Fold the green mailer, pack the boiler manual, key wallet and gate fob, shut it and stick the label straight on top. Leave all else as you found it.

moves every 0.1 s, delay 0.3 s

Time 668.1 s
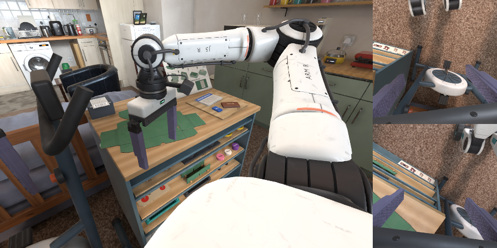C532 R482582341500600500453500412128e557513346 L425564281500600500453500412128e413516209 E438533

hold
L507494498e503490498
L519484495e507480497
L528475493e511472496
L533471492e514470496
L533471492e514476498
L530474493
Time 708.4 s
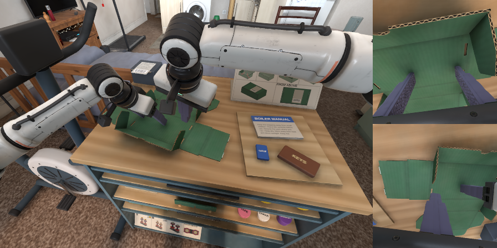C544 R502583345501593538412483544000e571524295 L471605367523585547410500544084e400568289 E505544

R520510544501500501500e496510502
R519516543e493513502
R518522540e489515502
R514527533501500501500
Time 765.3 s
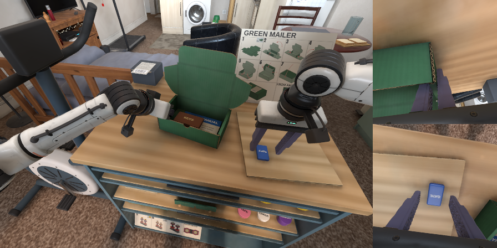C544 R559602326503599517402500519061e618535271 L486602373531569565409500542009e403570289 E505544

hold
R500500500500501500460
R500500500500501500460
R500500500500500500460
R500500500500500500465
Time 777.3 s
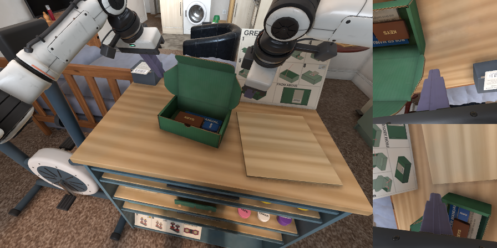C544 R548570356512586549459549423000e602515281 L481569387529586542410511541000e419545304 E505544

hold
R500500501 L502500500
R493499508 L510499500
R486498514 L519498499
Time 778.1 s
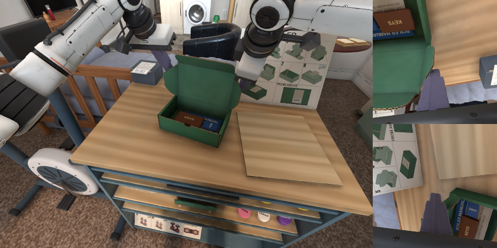C544 R544568363513586549459549423000e596514284 L489568388529586542409510541000e427542306 E505544

R489501497 L506501491
R487504490 L503504485
R484506483502498501500 L500506478500501498500
R482509478503498501500 L498509473500501497500e473515492
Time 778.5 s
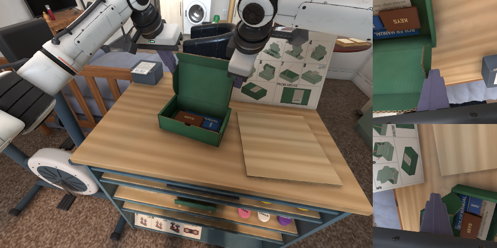C544 R541568365515586548459550424000e590514287 L491568387527586543409509540000e429542306 E505544

R480513475505498500500 L496514471503502496500
R479516473508499498500e498498500 L495519469507502495500
R482519475511499497500e494499502 L495526469509501494500
R483523478512499497500 L496529474509501494500
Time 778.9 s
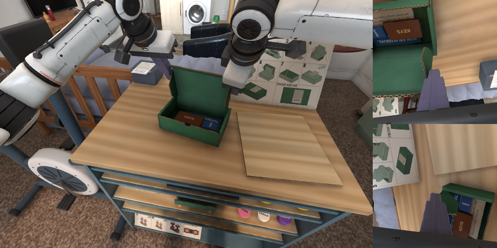C544 R537571357516584551459553426000e592514286 L488569379528584547408509539000e421546304 E505544

R486525483511499497500 L499530479508501494500
R488525488510499497500 L501530484508501495500
R490523493509499498500 L503529488506502496500
R492519497507499498500 L504526490504502496500
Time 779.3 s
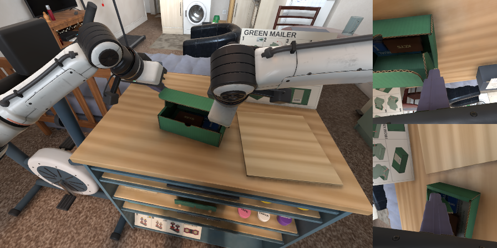C544 R532581346524572565463569438000e587515288 L483579368533571562408509539000e401562292 E505544

R494511499 L506517492
R496503500 L505509495
R504500498 L498506500
R512498496 L491504504
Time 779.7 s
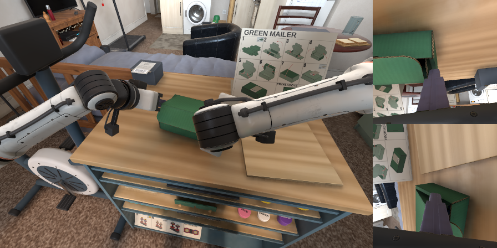C544 R530588343527564572466576445000e583519291 L482587365536563569408509539000e396568285 E505544

R512499496 L491500505499501500500
R505499498500500500500
L498500501
hold
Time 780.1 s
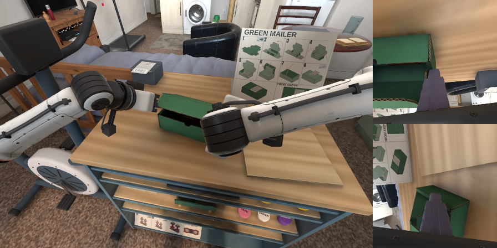C544 R533588342526564572466576445000e586519290 L480588366537564567409510540000e394568283 E505544

R500498499500500500511 L500500502498500500500
R500487495499498500500e505488495 L501497508485502501500
R500474490497496501529e513479489 L502494512473504500500
R498462487496493502500 L505495506477504494500
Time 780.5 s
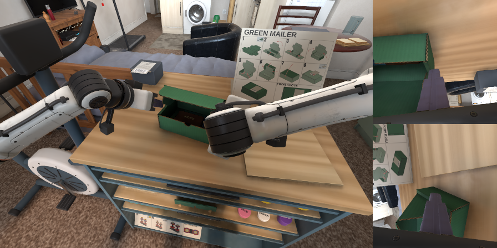C544 R534587341526564572466576445000e587519289 L479588367537565566409511540000e394567284 E505544

R494454488497491503520 L505502499488502489500
R485451497499490505500 L502506498495500490500
R477453507501489508509 L501507499497499493500
R469459516502490509500e502490494 L501510499498500496500
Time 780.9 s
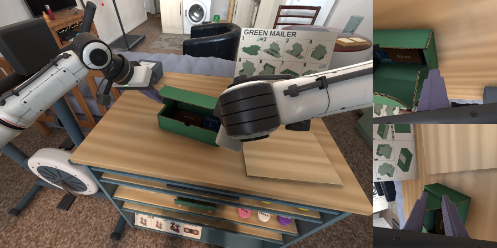C544 R532572336517568572470573438043e594509283 L481587370546578542413530539000e401562291 E505544

R461468520503491509500e490493502 L500512498
R454483522503494506500e475497512 L499512499
R452498523501497503500e462501519 L499518498
R451506524e455503519 L499521497
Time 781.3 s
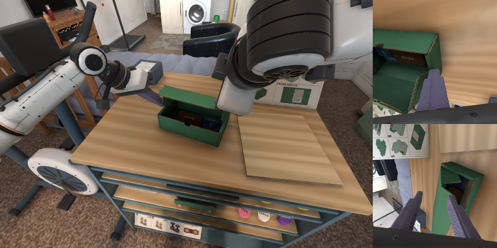C544 R519553342497567574471570435052e595505280 L481589369552575540416538538000e399565290 E505544

R452509523501499500503 L498525497
R459510520 L498525496
R467510516
R481515510
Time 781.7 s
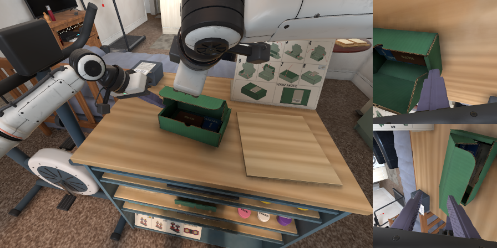C543 R498554352493566575471570435052e576506289 L481590370554573542416539539000e398566288 E505544

R493520503
R499522499
R498522497
R499523499e498508503
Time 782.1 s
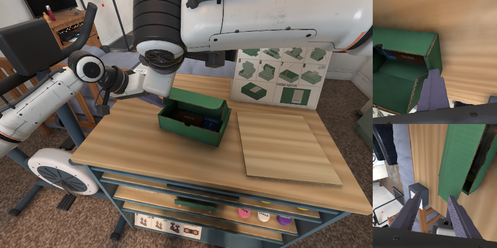C543 R488560356493566575471571435055e567510292 L481590370554572543417540539000e398566288 E505544

R500523501e499506502
R502521505
R503519509
R505513512
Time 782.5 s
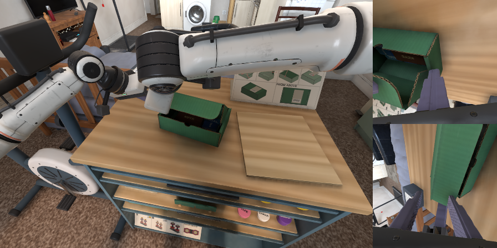C543 R488569354493565575471571436055e566513293 L481590370554572543417540539000e398566288 E505544

R505509512500500500495 L498525497
R505510511
R503513508500501500489
R502516505
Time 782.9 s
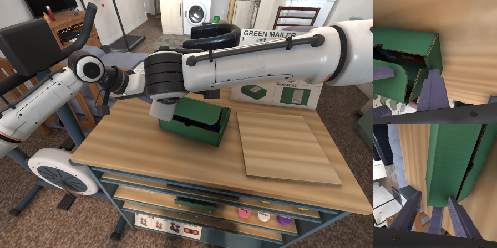C543 R489574357492566575471571435055e567516294 L481590370554572543417540539000e398566288 E505544

R500517502500500499495
R499517499
R499516498499500500500
R498512497492501503500
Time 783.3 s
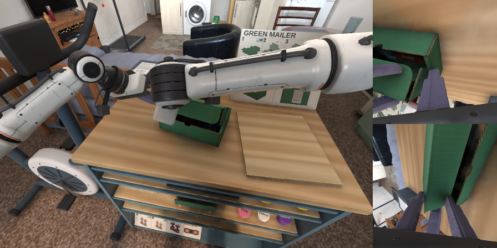C543 R490580358492566575471571435040e567520295 L481590370554572543417540539000e398566288 E505544

R498508496486501506500e506502500
R498506496484500507500e510500499
R497508494483500508500
R496511494482500508500 L498525497
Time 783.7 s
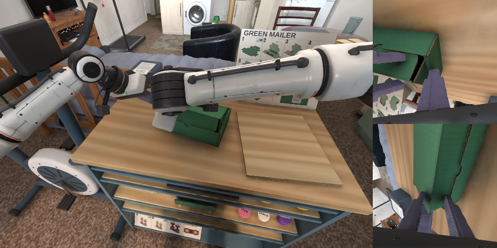C543 R489584356490572568467562429040e568522295 L481590370554572542417540539000e398566288 E505544

R496513495483499507500
R497514497489499505500
R498516498495500502500
R498515499
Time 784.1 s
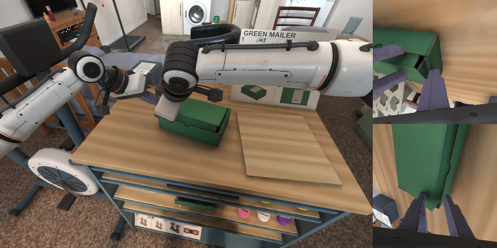C543 R488588353481586548462539416040e571525295 L481590370554572542417540539000e398566288 E505544

R499511499 L498523497
R505494498 L496514498
R511479496 L495502500
R512471497 L494489502
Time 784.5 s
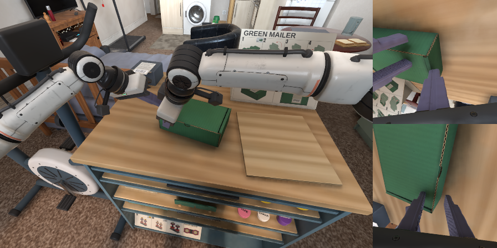C543 R487592352479587545461535415040e571528296 L481590370554572542417540539000e398566288 E505544

R509476496e509486496 L493478504
R505487497e505489497 L496476504
L497483503
L499492501
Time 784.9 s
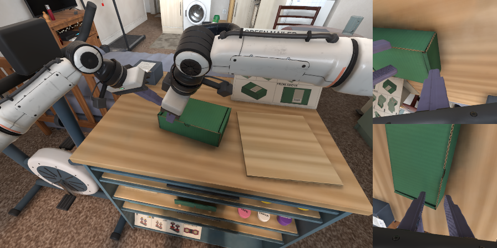C544 R491582349479587544462534414040e576523293 L479585370552576540416538538000e399562290 E505544

L500498500
L500500500
hold
R501500500499500501496 L499500501500499499500
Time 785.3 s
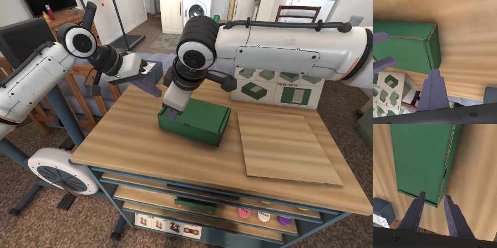C544 R492581349479587544461534414040e576522293 L478580371551576540415538538000e400560292 E505544

R508499498498500502500 L495498507500495496500
R518497496497500504486 L490495514500490492510
R530495493494499506500 L485492522500485486508
R539493492492499508489 L480489529501480481512
R544492491491499509500 L477488533501478480500
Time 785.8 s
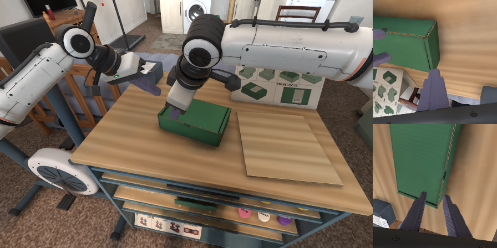C544 R496581348476588542460531413026e582522292 L476579374553573544415543531000e399561290 E505544

R545492489491499509493e545509477 L476487533500477479510
R544493490491499509500e540509476 L476490533500476478500
R541493491491499508495e532509478 L476494532500476479505
R533495493493499506500e523506482 L476499531501477479500
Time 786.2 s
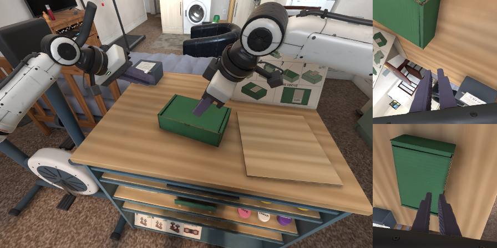C544 R515577344464588531459514410005e602527283 L467573388555556562426567505016e396566286 E505544

R523496495495499504500 L476502531501477479505
R511497497 L475505530500476479500
R504500499499500500500 L475507530500476479504
L478514530501478481500
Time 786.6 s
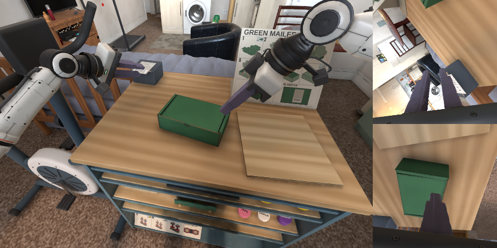C544 R528574341455587522459502409000e612529276 L457572400547541578450586485026e396570284 E505544

L482522528501481484500
L490526519500489491500
L498524509500496497500
L501513503e503502499
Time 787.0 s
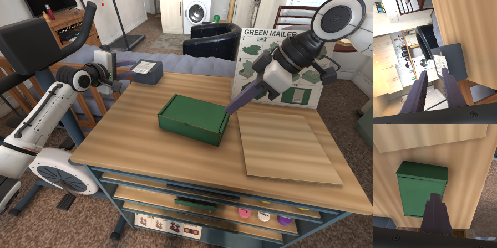C544 R530574340454587520459500409000e613529275 L446578415527528592489596474030e408581284 E505544

L501505501
hold
hold
L502502506
